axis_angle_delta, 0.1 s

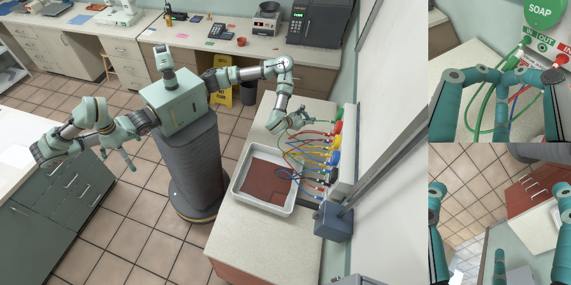R 217 -345 441, 0 0 -100, 57 82 0, 142, tips 0 -82 147, 71 41 147, -71 41 147. L 495 476 248, 19 91 -36, 90 -2 43, 1, tips 0 10 130, 8 -1 135, -8 0 134. Base. Camera 852 -349 1132, -51 33 -79, 63 77 -8

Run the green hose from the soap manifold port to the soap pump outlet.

right position: 0.0 0.0 0.0; rotation: -0.92 -0.15 0.37 0.1
left position: 3.2 3.0 -2.4; rotation: 0.55 0.78 -0.30 10.9; gripper: 0.0; thumb: 0.0 -0.3 -0.2; index: -1.5 0.5 -1.0; middle: 1.4 0.4 -1.0
